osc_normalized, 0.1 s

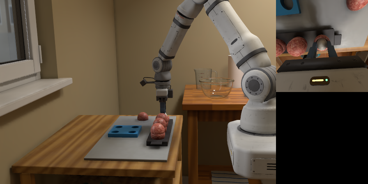R 433 -292 63, 0 0 -100, 2 -100 0, 31. Base. Camera 267 1190 440, 18 -97 -18, -98 -18 -4

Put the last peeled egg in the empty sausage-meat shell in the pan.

[0.000, 0.000, 0.000, 0.000, 0.000, 0.000, 0.17, 0.000, 0.000, 0.000]
